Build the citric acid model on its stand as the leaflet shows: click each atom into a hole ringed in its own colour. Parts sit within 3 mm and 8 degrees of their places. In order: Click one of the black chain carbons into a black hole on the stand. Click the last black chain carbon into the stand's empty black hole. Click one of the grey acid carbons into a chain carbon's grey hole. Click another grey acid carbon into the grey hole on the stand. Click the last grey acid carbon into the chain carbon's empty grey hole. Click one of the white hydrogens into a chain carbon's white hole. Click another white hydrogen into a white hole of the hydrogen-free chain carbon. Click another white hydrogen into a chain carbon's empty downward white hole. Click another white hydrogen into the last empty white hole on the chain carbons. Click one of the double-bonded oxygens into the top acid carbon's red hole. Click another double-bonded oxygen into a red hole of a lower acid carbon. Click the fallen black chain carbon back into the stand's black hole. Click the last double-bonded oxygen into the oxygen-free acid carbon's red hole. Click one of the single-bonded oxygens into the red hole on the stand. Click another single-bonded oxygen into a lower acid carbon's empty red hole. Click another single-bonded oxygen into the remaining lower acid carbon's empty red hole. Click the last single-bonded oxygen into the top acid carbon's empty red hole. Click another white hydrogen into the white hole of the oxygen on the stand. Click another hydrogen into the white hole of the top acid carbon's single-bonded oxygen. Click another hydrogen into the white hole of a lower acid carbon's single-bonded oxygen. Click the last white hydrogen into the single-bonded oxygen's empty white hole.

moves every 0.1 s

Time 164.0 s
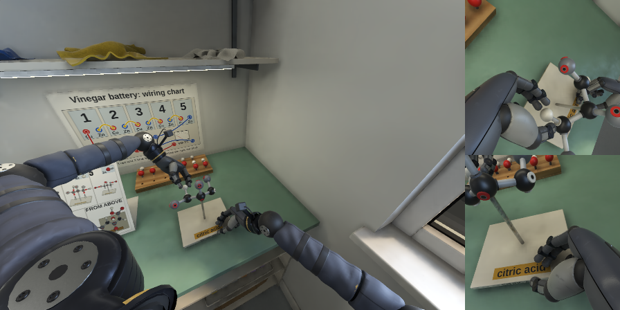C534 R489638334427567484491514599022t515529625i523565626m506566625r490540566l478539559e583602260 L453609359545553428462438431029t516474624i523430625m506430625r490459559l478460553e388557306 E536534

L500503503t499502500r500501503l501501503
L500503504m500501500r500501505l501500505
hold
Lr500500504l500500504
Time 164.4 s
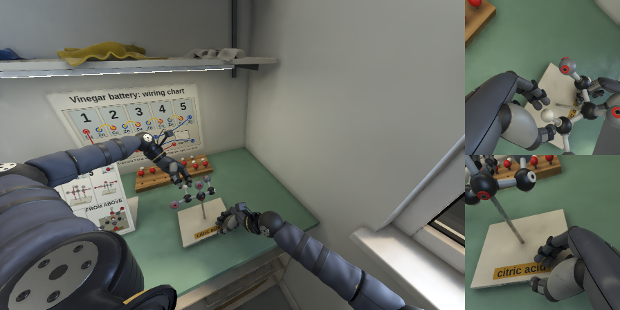C534 R489638334427567484491514599022t515529625i523565626m506566625r490540566l478539559e583602260 L453609359545553428462438431030t515475624i523431626m506430625r490460564l479461558e388557307 E536534

Rm495518506 Li500500499l500500502
hold
L497499506
L493494513
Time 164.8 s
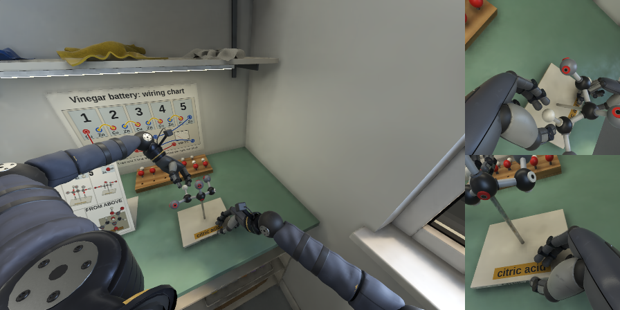C534 R489638334427567484491514599022t515529625i523565626m506566625r490540566l478539559e583602260 L453609360545553428462438431030t515475624i523431625m506431625r490460566l478461559e388557307 E536534

Rm495517506 L489492520501499502500
L487493524503496506500
L483497529506492512500t500502500i500499500m500499500
L478501537509489517500
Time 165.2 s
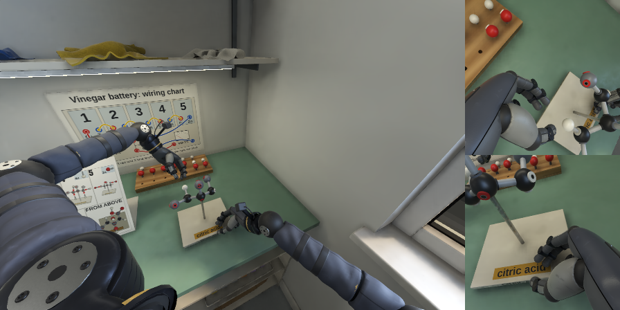C534 R489638334427567484491514599022t515529625i523565626m506566625r490540566l478539559e583602260 L445606371544563436476439424031t515476624i523430625m506430625r490460566l478461559e389557309 E536534

Rm495517506 L474505543511487521500
Rm495516506 L471508547513485523500
L470510549513485524500
L470511548513485524500
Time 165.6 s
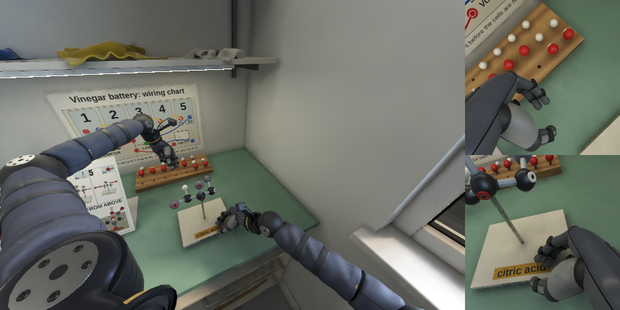C534 R489638334427567484491514599022t515529625i523565626m506566625r490540566l478539559e583602260 L434608388533583455508450414032t515477624i523430625m506430625r490460566l478461559e393557314 E536534

L470512548514485524500
Rm495516506 L470513548514485525500
L470514547514485525500
Rm495515506e498504498 L471514546515486525500e521501521
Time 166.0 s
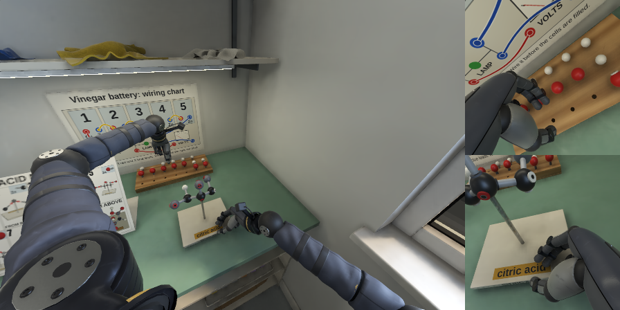C534 R489638334427567484491514599022t515529625i523565626m506566625r490540566l478539559e583602260 L418614411504598481545481413033t515477624i523430625m506430625r490460566l478461559e400558322 E536534

L472515543515487524500
L475514539514489522500
L478516532512490520500
L483516525510492517500
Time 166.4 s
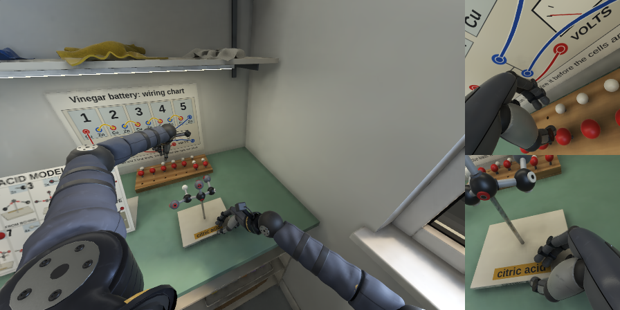C534 R489638334427567484491514599022t515529625i523565626m506565625r490540566l478539559e583602260 L406619426475597498559513421033t515477624i523430625m506430625r490460566l478461559e410560331 E536534

L488515518508494514500
L492514512506496510500
Rm495515507 L495511508504497506500
hold
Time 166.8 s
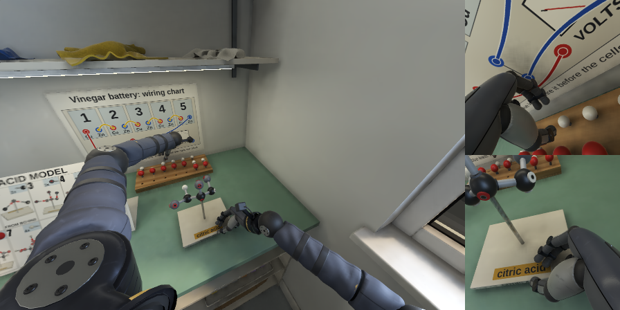C534 R489638334427567484491514599022t515529625i523565626m506565625r490540566l478539559e583602260 L403623430463593503562527426033t515477624i523430625m506430625r490460566l478461559e416563335 E536534

L500504503500500501500
Rm495515506
L500502502
hold
L500504502
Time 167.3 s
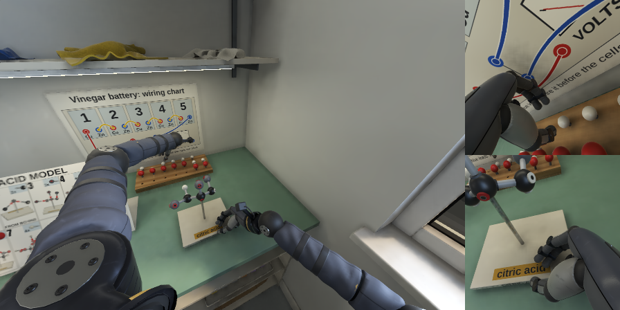C534 R489638334427567484492514599022t515529625i523565626m506565625r490540566l478539559e583602260 L403623430463593503561527426033t515477624i523430625m506430625r490460566l478461559e416564335 E536534

Rm496516505 L499512502
L497519503500501500500
L496521503
L497519503
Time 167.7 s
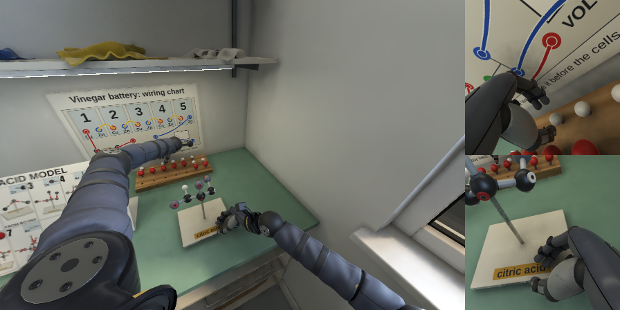C534 R489638334427567484491514599022t515529625i523565626m506565625r490540566l478539559e583602260 L401630430463593504561527425033t515477624i523430625m506430625r490460566l478461559e417566335 E536534

L498517502
L498515502
L498510502
Rm496516506
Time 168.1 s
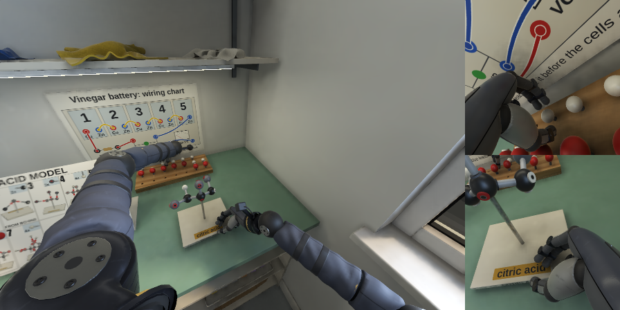C534 R489638334427567484491514599022t515529625i523565626m506565625r490540566l478539559e583602260 L400634430463593504561527425033t515477624i523430625m506430625r490460566l478461559e419568336 E536534

hold
Lt500497500i500503500m500504500
Lt500496500i500504500
Lm500505500
Lt500497500i500504500m500505500
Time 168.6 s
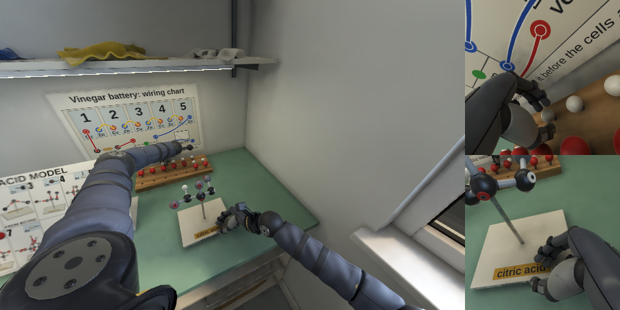C534 R489638334427567484491514599022t515529625i523565626m506565625r490540566l478539559e583602260 L400634430463593504561527425025t515474624i523433625m506434625r490460566l478461559e419568336 E536534

Lt500497500i500504500m500505500
Li500504500m500505500
Lt500497500i500504500m500505500
Rm496517506 Lt500497500i500504500m500505500
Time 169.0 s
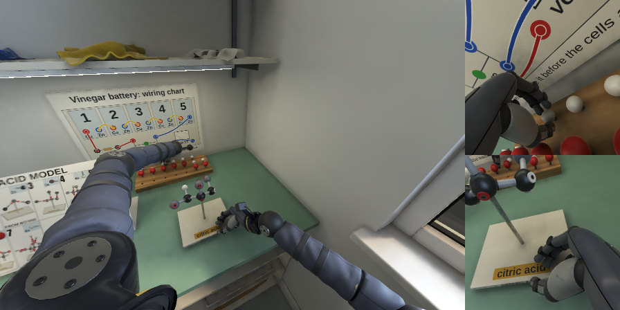C534 R489638334427567484491514599022t515529625i523565626m506565625r490540566l478539559e583602260 L400634430463593504561527425016t515471624i523438625m506440625r490460566l478461559e419568336 E536534

Lt500497500i500504500m500505500
Lt500501500i500504500m501500500
Lt500497500i500501500m500502499
Lt501492498i500502499m500504498r500500498l501500498
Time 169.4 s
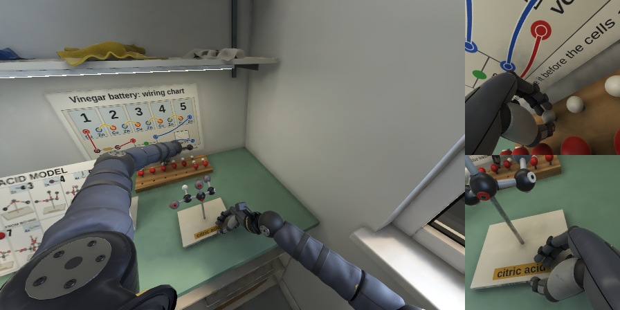C534 R489638334427567484491514599022t515529625i523565626m506565625r490540566l478539559e583602260 L400634430463593504561527425015t515471624i524440626m506441626r490460566l478461559e419568336 E536534

Lt501494498i500501499m500503498r500500497
Lt500493498i499503499m500505498l501500497
Lt500494499r500500497
Lr500500497l500500498
Ll500500498
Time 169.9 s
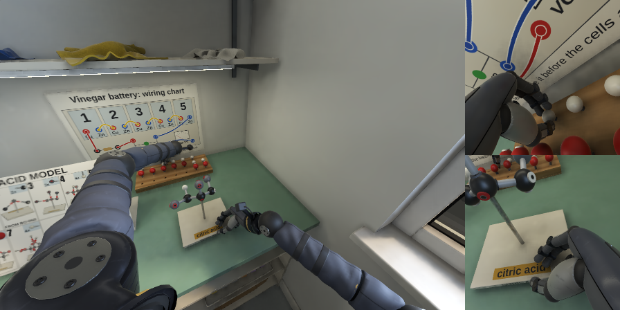C534 R489638334427567484491514599022t515529625i523565626m506565625r490540566l478539559e583602260 L400634430463593504561527425013t515470624i523440625m506442625r490460561l479461556e419568336 E536534

L500502503
L500496503i500503499r500499498l500499498
L500488502
L499484502
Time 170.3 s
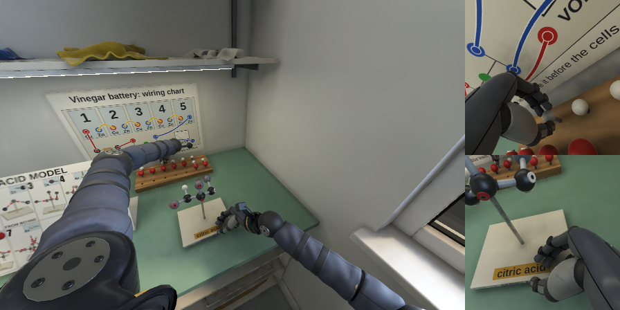C534 R489638334427567484491514599022t515529625i523565626m506565625r490540566l478539559e583602260 L400630430463593504561527425013t515470624i524441625m506442625r490459559l478460553e418567335 E536534

L499484502e494490497
L500492503e498492499
L500499503
hold
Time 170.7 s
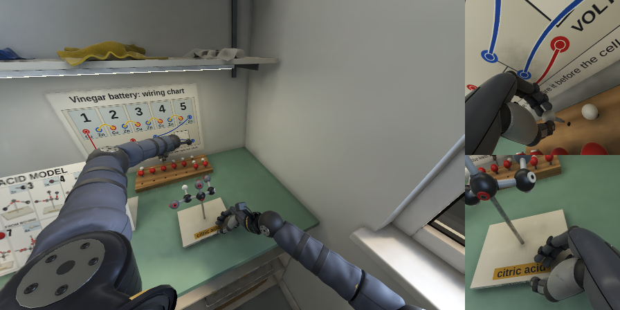C534 R489638334427567484491514599022t515529625i523565626m506565625r490540566l478539559e583602260 L400626430463593504561527425013t515470624i524441625m506442625r490459559l478460553e416564335 E536534

hold
L509494501496504503500
L520486499493509506500
L530481498490514509500
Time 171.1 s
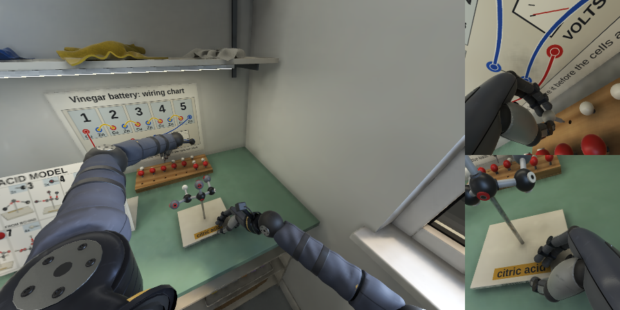C534 R489638334427567484491514599022t515529625i523565626m506565625r490540566l478539559e583602260 L406621429457591501552526418013t515470624i524441625m506442625r490459559l478460553e416562334 E536534

L538481497488519511500
L545483495486523511500
L548487492485525511500
L548494488484526510500t500492498r500499499
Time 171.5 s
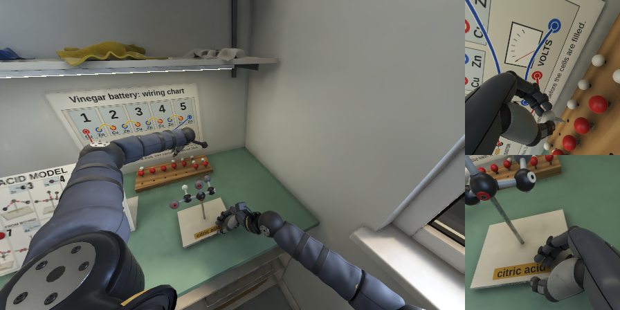C534 R489638334427567484491514599022t515529625i523565626m506565625r490540566l478539559e583602260 L425613426443582501516513402013t515470624i524441625m506442625r490459559l478460553e415559334 E536534

L548500484484526509500t500491498l500499499
Re497505498 L547504480484526507500t500490497i499503499r500499498e500494500
L546505478483526506500l500499498e500494499
L545505475483526506500r500499498e501496500
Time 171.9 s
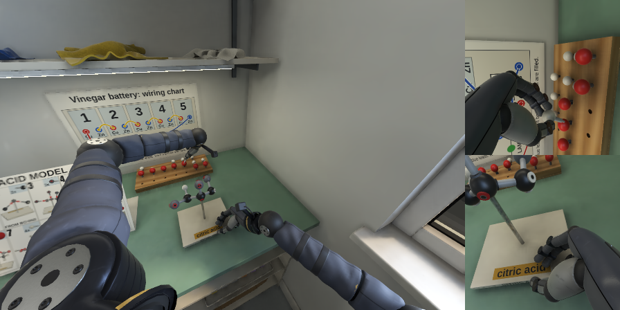C534 R489638334427567484491514599022t515529625i523565626m506566625r490540566l478539559e583602260 L445613416435576506477489403013t516469624i523440625m506442625r490458557l478458552e415557334 E536534

L545505473483526506500e503497501
L545504471483526506500e506496503
L544504469482526506500e508496504
L543502467481526506500e511495506
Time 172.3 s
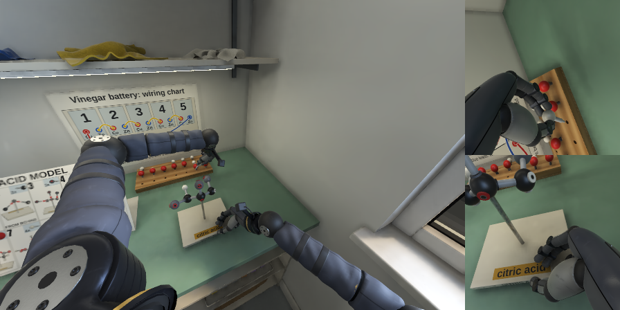C534 R489638334427567484491514599022t515529625i523565626m506565625r490540566l478539559e583602260 L464614402432572514445463426013t516469624i523440625m506442625r490457556l478458551e417556335 E536534

L542501465481525506500e515495508
L543499464481524506500e518493509
L542498463481524507500
L541496461480523509500
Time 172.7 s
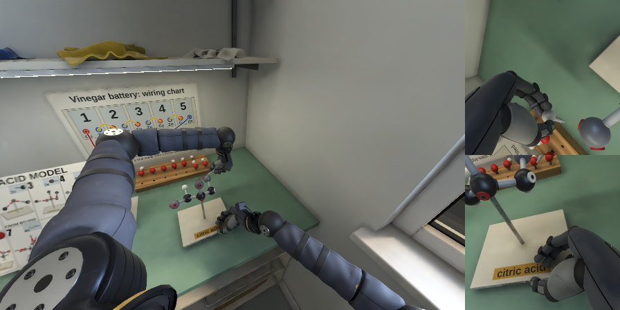C534 R489638334427567484491514599022t515529625i523565626m506565625r490540566l478539559e583602260 L482612385431570520429440463013t516469624i523440625m506442625r490457556l478458551e424553339 E536534

L539496459480522510500
L537495457480521511500
L535495457481520513500e541493511
L528495461482518514500e542494509
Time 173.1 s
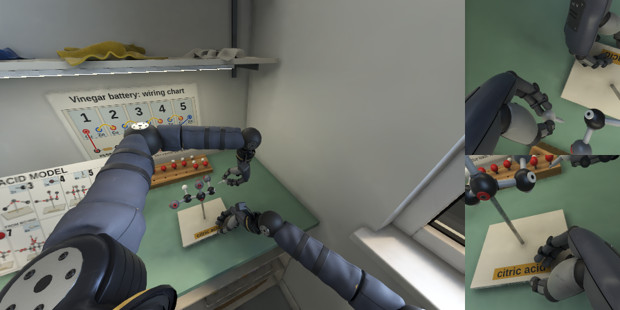C534 R489638334427567484491514599022t515529625i523565626m506565625r490540566l478539559e583602260 L498609366426563524436423505013t516469624i523440625m506442625r490457556l478458551e440551344 E536534

L520496466484515514500e537496506
Rm496516506 L510498475487510513500e529497503
L500500485490507512500e520500502
L492503494494504508500e506503501
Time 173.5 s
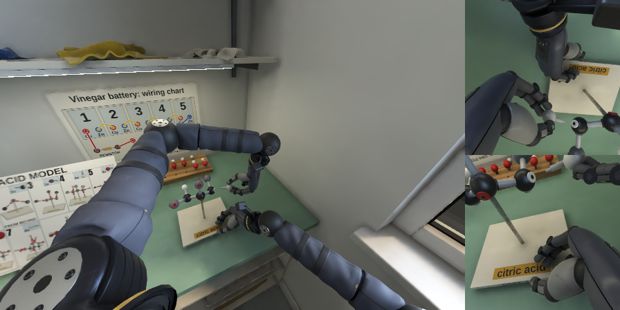C534 R489638334427567484491514599022t515529625i523565626m506566625r490540566l478539559e583602260 L501607356420553526453416526013t516469624i523440625m506442625r490457556l478458551e452549346 E536534

L489505500497501503500e496502500
L491505502
hold
hold
hold
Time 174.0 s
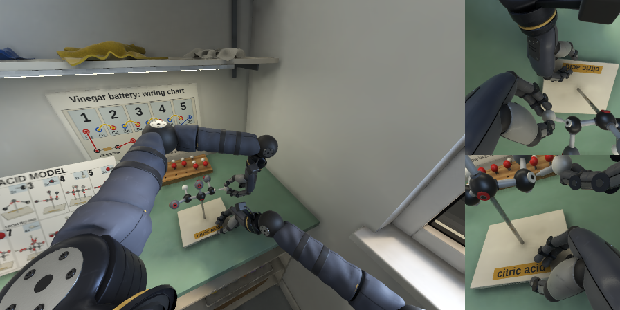C534 R489638334427567484491514599022t515529625i523565626m506565625r490540566l478539559e583602260 L498608355418552526455415529013t516469624i523440625m506442625r490457556l478458551e451550346 E536534

hold
L497502503
L495503504499500499500
L495503504
